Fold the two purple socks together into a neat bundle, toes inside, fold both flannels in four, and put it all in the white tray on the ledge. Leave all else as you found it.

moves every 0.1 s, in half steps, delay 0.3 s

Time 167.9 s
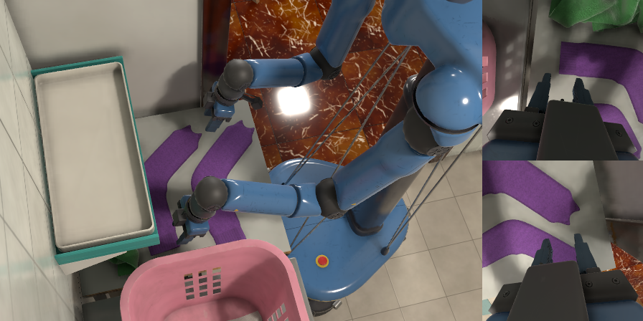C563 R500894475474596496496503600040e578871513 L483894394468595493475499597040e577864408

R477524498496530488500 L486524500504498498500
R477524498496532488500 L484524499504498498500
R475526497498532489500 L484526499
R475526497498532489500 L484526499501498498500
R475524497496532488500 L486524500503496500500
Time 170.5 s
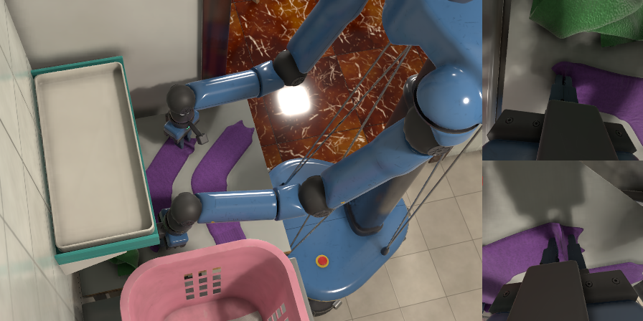C563 R482915471500600500561500579017e554864503 L472914395472596497470495595004e567859408

hold
R500504500
hold
R500502500 L499502502
R503492500500498500490 L502492501
R507476500 L506474502
R513450502499500502500 L516448501
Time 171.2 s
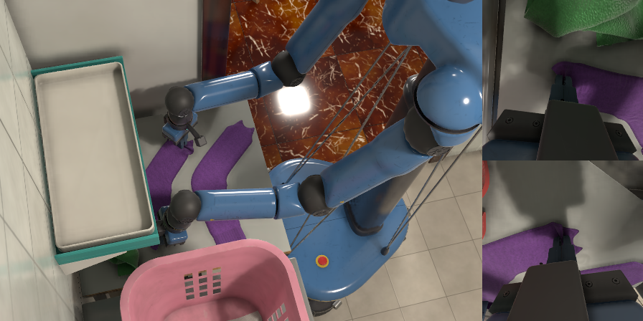C563 R481915470500600500561500579004e554864503 L472914396472596497470495595004e567859408

R521432505497500505500 L528430505
R530426509494496513500 L546426508500498500500
R538428512491494520500 L558428511498496499500
R547438513491496523500 L568438514498494499500
R555452512492496519500 L576452514500494500500
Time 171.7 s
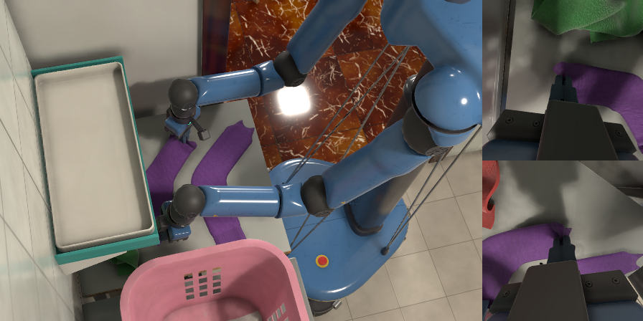C563 R484906470498600499561503579003e556865504 L475905397472596497470494595004e570861408

R568480508496494509500 L582482509501494498500
R580508505499494502500 L587510505
R581532503502496494500 L582532501500496500500
R575546504504498488500 L573546500500496500500
R565556504506498485500 L562556502
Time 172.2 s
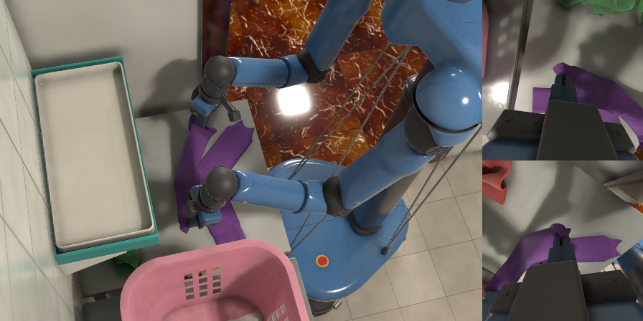C563 R500892474482598491555518582003e576871513 L496891400472596495465495594004e588868411

R552560502510498482500 L548558502
R539560503510500482500 L534558500
R528554502506500487500 L524554500
R516542501504500491500 L516542501
R510526502503500495500 L509526501
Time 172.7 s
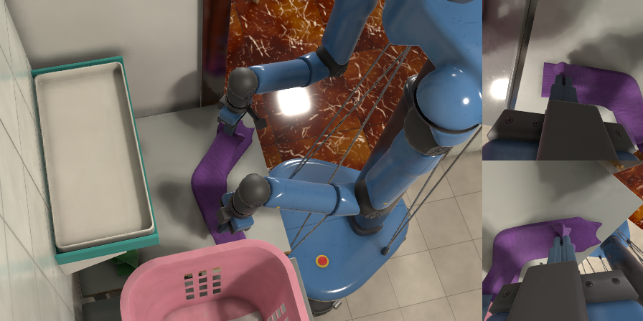C563 R517904475492600496555508583003e585871517 L513903401472596495463494593004e604871413

R504512501 L504514501
R503504500
hold
hold
hold
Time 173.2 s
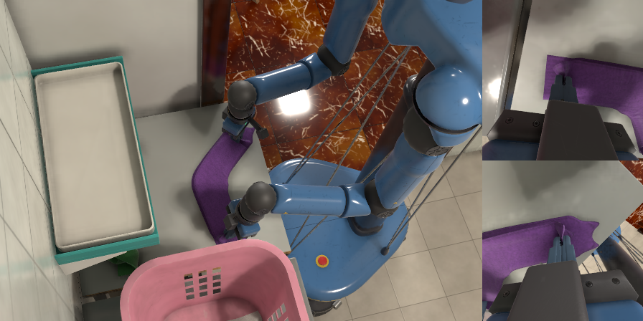C563 R521914475500600500555500583003e587871518 L517913401472596495463495593004e611871413

hold
R500500503501500498540 L501498498500500500524
R502498504501500498540 L502498497
R504496505500500500540 L502496494
R504496508500500500540 L502496494
R504496508500498500540 L502496494
R504494508500498500527 L505494493
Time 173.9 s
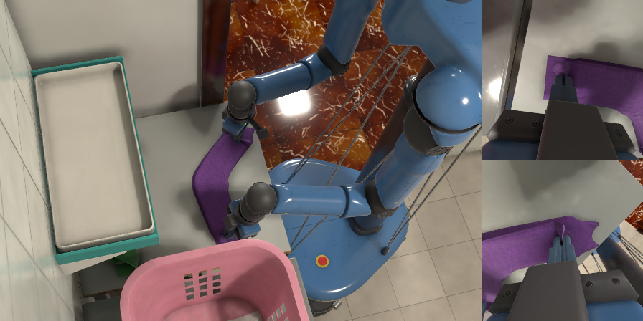C563 R521914475500600500556500583003e587871518 L517913401473596495463494593004e611871413

R504494508 L505492493
R504496508 L505488493
L508476496
R500502503 L516466499497502500500
R502506501 L538464502495508504500
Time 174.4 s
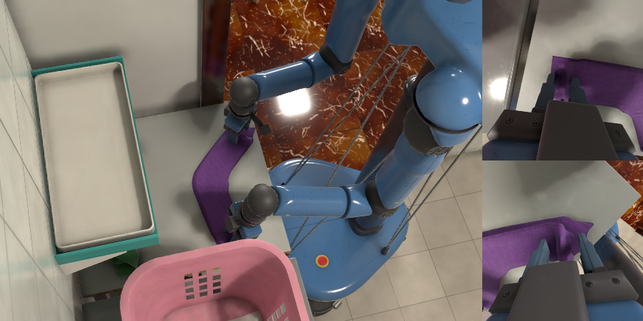C563 R523912478500600500555500584051e589871519 L518911399473596495463494593028e611871413

R502510501 L560464505493512507500
R502512501 L573466507491512509500
R502512501 L576470510491512509500
R500508500 L560476508495510507500
R500508500 L540484506497508505500
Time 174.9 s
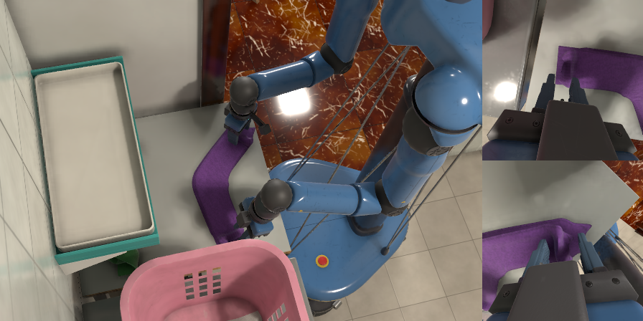C563 R523914478500600500555500584051e589871520 L528902399469595493469497595028e624871415

L518492503
hold
hold
L498502499
hold
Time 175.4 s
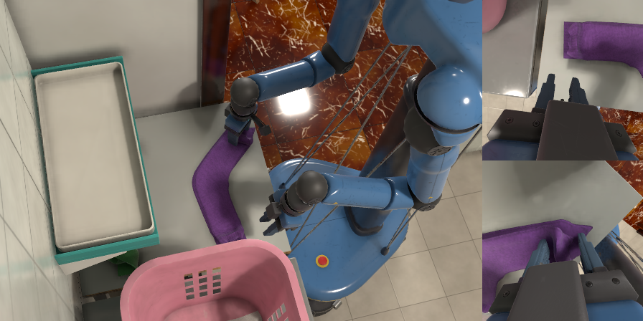C563 R523915478499600500555501584051e590871520 L540897401463593491476500597028e636868417

R500506500501500498460
R498506496501500498460
R496506492501500498460
R492506487
R490506486501500498490
R492506487501500498490
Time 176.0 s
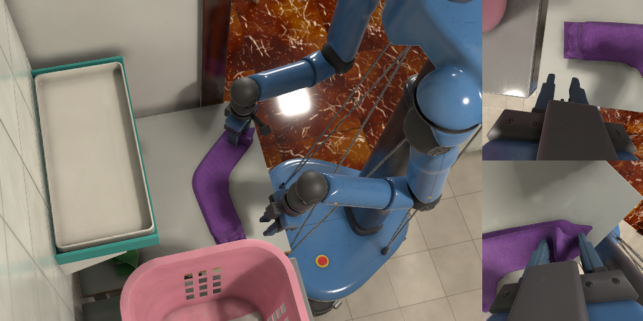C563 R522915478499600499555501584045e589871519 L540897401463593491476500597028e636868417

R492506490501500498494
R492506490501500498494
R495506494501500498495
hold
hold
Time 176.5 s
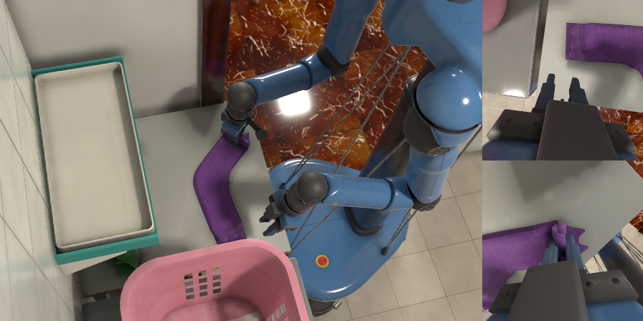C563 R520915474500600499555501584006e585871517 L540897401463593491476500597028e636868417

hold
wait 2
R497494490499496502500 L513504495
R493478478498490503500 L531508487499500502500
R490454461496482509500 L552512478499500504500
R488438450494474513500 L564512472498500506500
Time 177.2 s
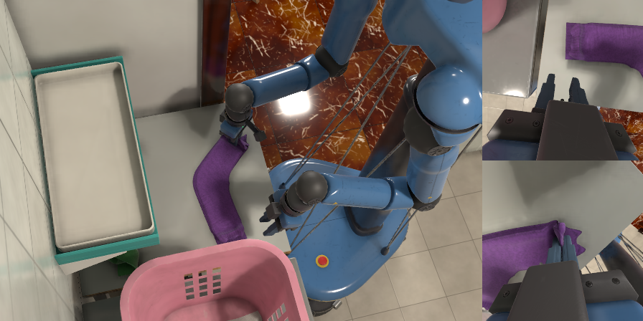C563 R520915473500600500555500584006e585871517 L540897401463593491476500597028e637868417

R487438445492470514500 L558510477498500506500
R485448441495470514500 L540508484
R482460436498468513500 L520506492499500502500
R480470435500468510490
R483482437505468506500
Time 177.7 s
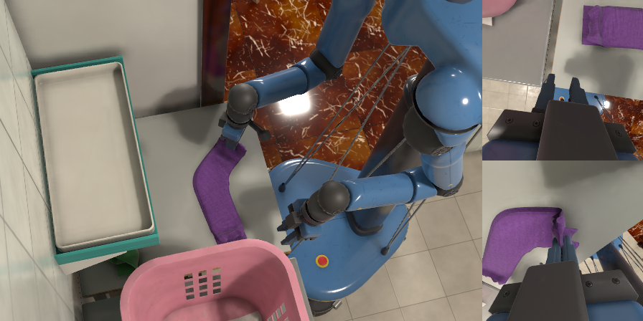C563 R517901461491599494535509593006e579871512 L554900395460591491476500597028e652861428

R486494439509468504500
R489508443514470500500
R491516447518472495500
R491522450520472492500
R490526451519472491500
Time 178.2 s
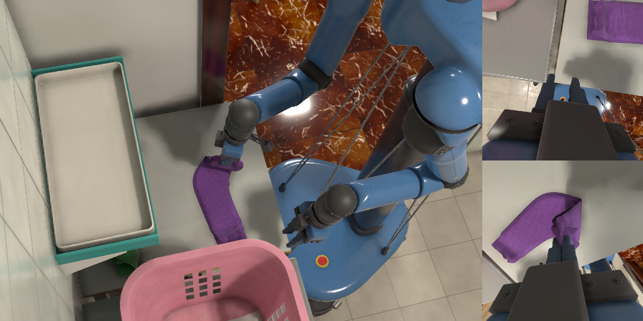C563 R512896444486599495505506600006e570868500 L555901394459591490476500597028e653861429

R491532454517474493500
R492536455516476494500
R492538455516476494500
R491536460514476498500
R495530469508482499500
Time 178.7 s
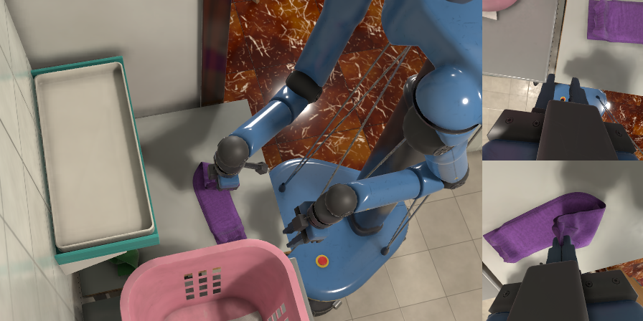C563 R510903432492599509481489598005e563863488 L555901394459591490476500597028e653861429

R495520479506488499500
R498508489
R500502497500498500500
hold
hold
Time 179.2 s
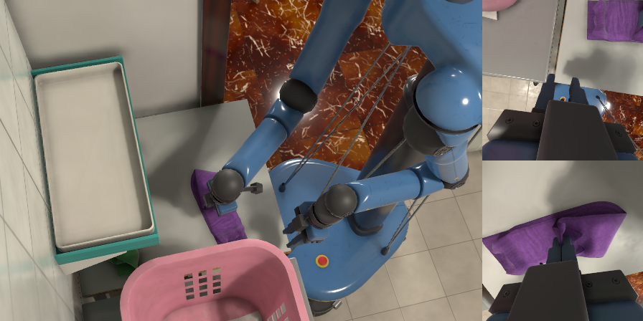C563 R508912422492598520463479590005e558856476 L555901394459591490476500597028e653861429

hold
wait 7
R501498498500500500540 L501500498500500500514
R502498497500500500540
R503496492500500500540
R504494491500500500540
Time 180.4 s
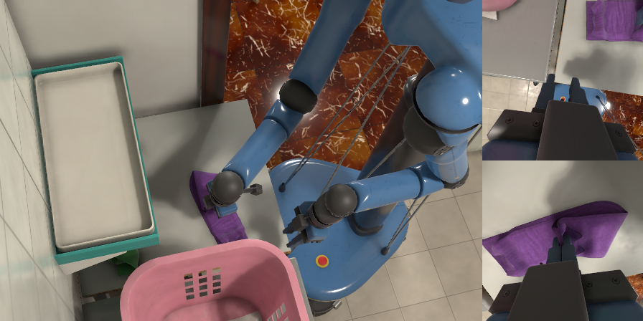C563 R508912422492598519463479590005e558856476 L555901394459591490476500597028e653861429

R504494491500500500540
R504492491500500500528
R504486491
R503478492 L499500502
R498472503493502503500 L492500504
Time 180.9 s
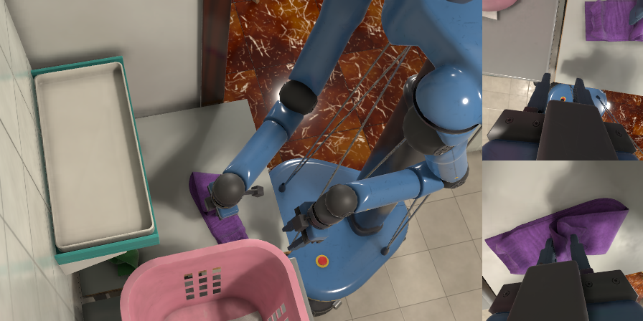C563 R509911419492598520463479590042e558855474 L555901394459591490476500597042e653861429

R492470519488504506500 L483500503499498502500
R482478536480506511500 L475500504499494504500
R477486547474508516500 L465500508499494504500
R475490553473510518500 L460500509499494502500
R475492553473508518500 L458502507500494503500
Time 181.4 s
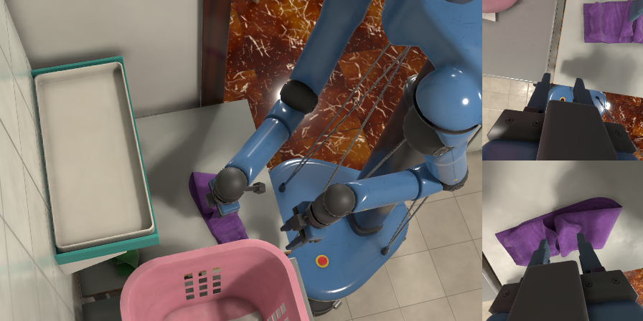C563 R508904421489599513465484592048e560859480 L553901395459590489475500597042e651862426

R477500547473506518500 L445508505502494504500
R484506540477502518500 L432512503502494504500
R487514532480498518500 L416516502505494503500
R490522528482496519500 L407522501507496505500
R493524524486496517500 L412524500507496505500
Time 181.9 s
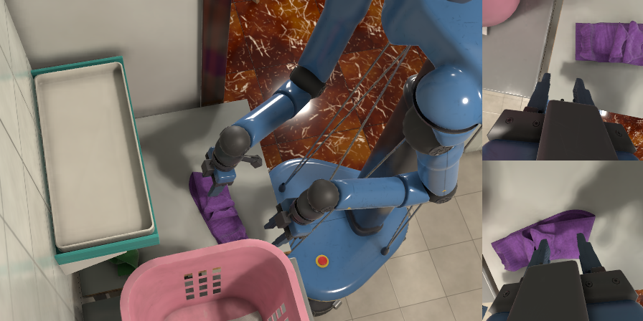C563 R502902434473596489473504596048e570868500 L540902397457589487469499595042e640867419

R495526518488496514500 L428524498505496503500
R498530510491498509500 L457528499503498502500
R501532506497500505500 L480532501
R502526501 L494526501
R502518501 L500516500
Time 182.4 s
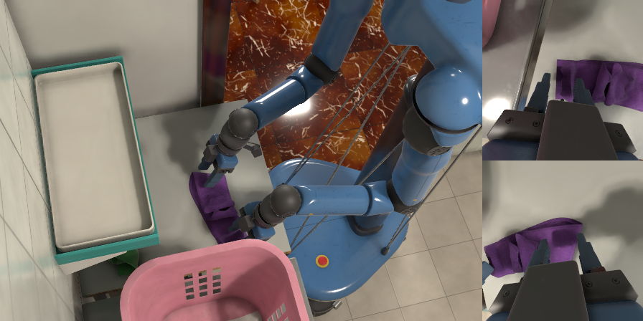C563 R499908441461589475469513594048e579871510 L519908396454588489466493594042e623871415

L503508500
hold
R500504500 L500504500500500500500
hold
hold
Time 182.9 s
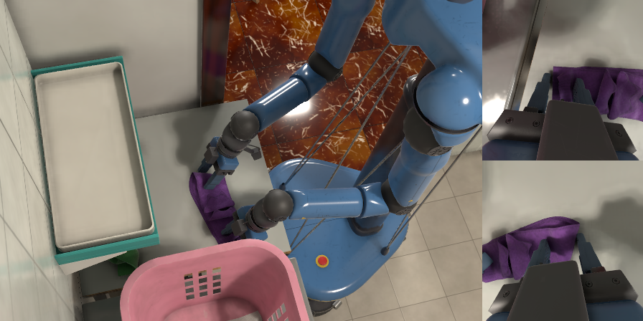C563 R499913441459587473468514594048e581871512 L516914396453588490466492594042e622871415

R501504498500500500490 L499504502501500498460
R502504494500500500490 L499504504501500498460
R502504490501500498490 L496506509500500500460
R503504482501500498490 L494506513
R503504482501500498490 L494504515
R501504484500500500490 L495506511501500498490
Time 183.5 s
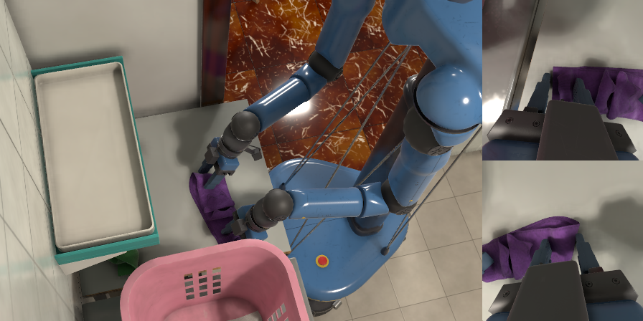C563 R500913440459587473468514594038e580871512 L516914397453588490465493593041e622871415

R502504487500498500490 L496506509500500497494
R502506490501500498490 L497506508498500499492
R500506493501500498490 L498506503500500500492
R500506497501500498490 L499506502501500498492
hold
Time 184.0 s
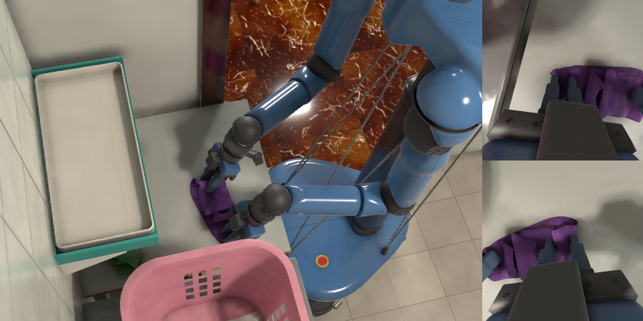C563 R501913436459587473468514594028e579871510 L515914400453588490465492593016e621871414

R498504499 L501504498
R499496502503500500490 L501496498
R499484502503500500491 L501482498498500499495
R499464502500500500491 L500462500
R500450500500500500492 L502448501
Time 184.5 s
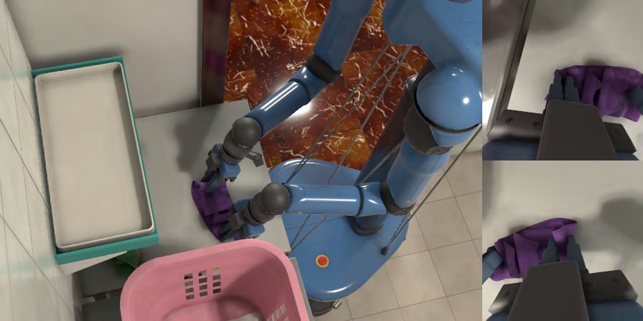C563 R501912436459587473468514594019e579871510 L515913401453588490465492593007e621871414

R502456501500500500495 L503454500
R502470501500500500495 L503468500
R500484500 L500484500
hold
hold
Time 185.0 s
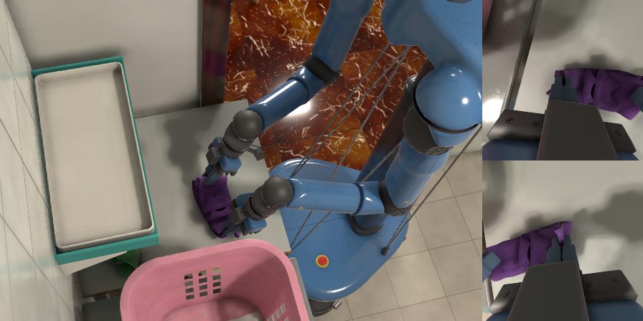C563 R501903436459587473468514594007e578870509 L515903400454588490465493593004e619871414

hold
hold
hold
hold
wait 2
R495482504500502503500 L493480503500502503500
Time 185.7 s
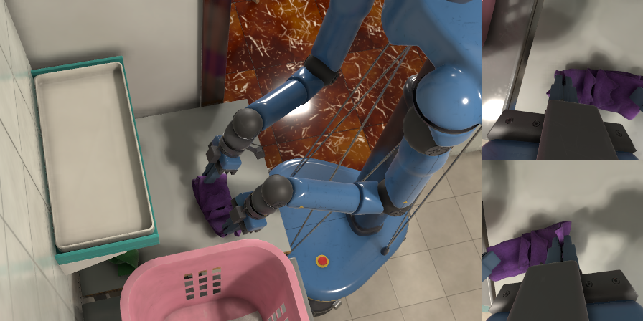C563 R501902436459587473468514594007e578870508 L515902400454588490465493593004e619871414

R487460508499502504500 L484460506499502504500
R476434513498504506500 L473434508500504507500
R470414518499506509500 L463414511498504510500
R466404520499506512500 L459404513498504510500
R463402521498506513500 L458402515498504510500
R465402522499506512500 L458400515499504512500
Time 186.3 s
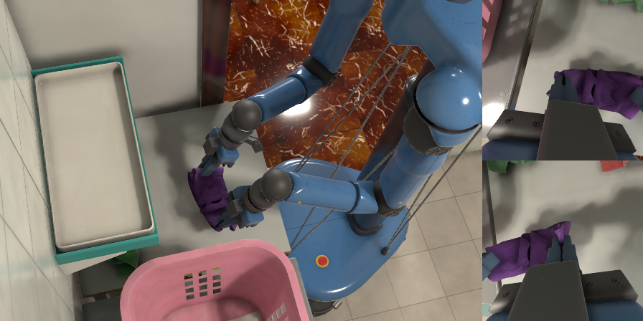C563 R496888439454585474470513594007e575870506 L509888402448585490468491594004e612871413

R466402520499506512500 L458402515499504512500
R465400519499506512500 L458400512498506513500
R465402519499506512500 L459402513496506512500
R463402521499506512500 L457402516498504510500
R463402525499506512500 L457402519499502512500
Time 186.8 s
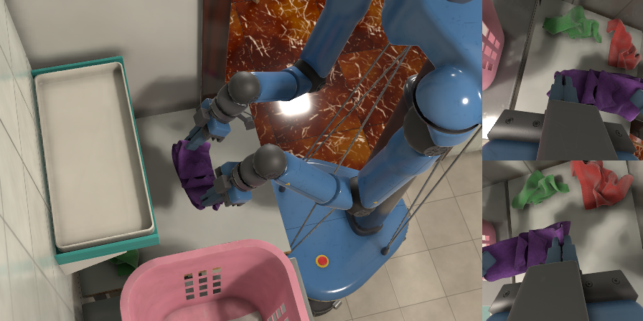C563 R486861444444579475473511596007e565867499 L497861406439579491473490596004e592869413

R459404530499504512500 L456404525499502512500
R455408532500502514500 L454408531499502512500
R453408533499502516500 L453408533501500513500
R451408534499502516500 L451412534502500514500
R444416531501502513500 L444428534504500508500
